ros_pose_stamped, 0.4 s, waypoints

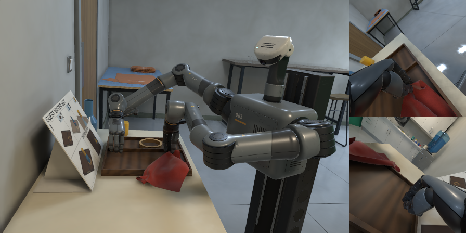R 484 -386 53, 5 15 -99, 34 93 15, 0, tips 16 41 121, 24 52 125, 6 51 125, -13 52 121. L 263 -311 52, 5 16 -99, 35 92 17, 0, tips 16 -38 124, 24 -50 125, 6 -49 125, -13 -48 121. Base. Camera 850 666 543, -49 -82 -28, -87 49 9
right_pose: {position: {x: 0.4842, y: -0.3860, z: 0.0534}, orientation: {x: 0.177, y: 0.981, z: 0.076, w: 0.013}}
right_gripper: {position: 0.0000}
right_thumb: {thumb_x: 0.0159, thumb_y: 0.0414, thumb_z: 0.1213}
right_index: {index_x: 0.0239, index_y: 0.0520, index_z: 0.1254}
right_middle: {middle_x: 0.0056, middle_y: 0.0514, middle_z: 0.1249}
right_ring: {ring_x: -0.0130, ring_y: 0.0517, ring_z: 0.1205}
left_pose: {position: {x: 0.2628, y: -0.3112, z: 0.0520}, orientation: {x: 0.182, y: 0.980, z: 0.084, w: 0.011}}
left_gripper: {position: 0.0000}
left_thumb: {thumb_x: 0.0164, thumb_y: -0.0376, thumb_z: 0.1238}
left_index: {index_x: 0.0237, index_y: -0.0502, index_z: 0.1248}
left_middle: {middle_x: 0.0056, middle_y: -0.0489, middle_z: 0.1254}
left_ring: {ring_x: -0.0126, ring_y: -0.0480, ring_z: 0.1213}
base: {forward: 0.0000, left: 0.0000, turn_left: 0.000}

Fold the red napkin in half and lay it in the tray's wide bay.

right_pose: {position: {x: 0.4740, y: -0.4112, z: 0.0368}, orientation: {x: 0.176, y: 0.981, z: 0.083, w: 0.016}}
right_thumb: {thumb_x: 0.0167, thumb_y: 0.0425, thumb_z: 0.1210}
right_index: {index_x: 0.0239, index_y: 0.0502, index_z: 0.1246}
right_middle: {middle_x: 0.0056, middle_y: 0.0505, middle_z: 0.1244}
right_ring: {ring_x: -0.0126, ring_y: 0.0518, ring_z: 0.1205}
left_pose: {position: {x: 0.2537, y: -0.3364, z: 0.0353}, orientation: {x: 0.181, y: 0.979, z: 0.089, w: 0.015}}
left_thumb: {thumb_x: 0.0231, thumb_y: -0.0771, thumb_z: 0.1018}
left_index: {index_x: 0.0217, index_y: -0.0261, index_z: 0.1118}
left_middle: {middle_x: 0.0056, middle_y: -0.0358, middle_z: 0.1173}
left_ring: {ring_x: -0.0122, ring_y: -0.0487, ring_z: 0.1213}
